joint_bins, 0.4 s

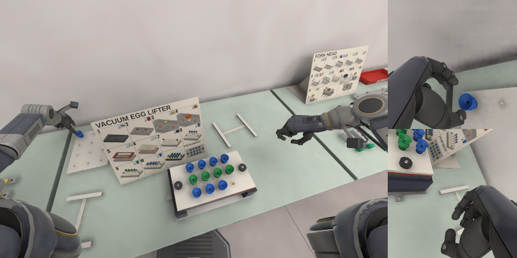R joints 85 75 -82 89 108 -79 -65, 421 -361 193, 1 0 -100, 42 91 0, 7, tips 17 30 107, 18 63 108, 7 43 74, -10 40 66, -21 39 59. L joints 64 75 -94 43 63 -43 31, 571 617 84, -1 0 -100, -76 -64 0, 42, tips 15 -18 124, 24 -76 125, 6 -76 126, -10 -41 66, -21 -39 59. Torso joints 669. Base. Head 0 52. Camera 109 1 673, 61 0 -79, 0 -100 0

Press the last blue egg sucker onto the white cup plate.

128 128 128 128 128 128 128 20 128 128 128 128 128 128 128 128 128 128 128 128 128 128 128 127 125 128 125 126 131 129 112 128 128 128 128 128 128 128 128 128 128 128 128 128 128 128 128 128 128 128 128 128
